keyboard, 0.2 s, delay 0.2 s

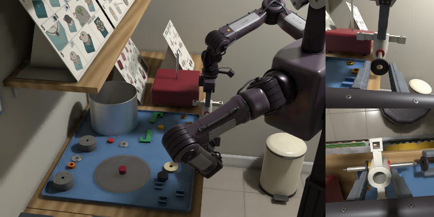R 199 875 1481, -1 100 -1, -12 -1 -99, 41. L 187 923 1373, 11 0 99, 99 0 -11, 33. Base. Camera 1008, 0 52 85, 100 -1 0

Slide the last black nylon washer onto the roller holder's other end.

R> x10 L> d1 w4 x32
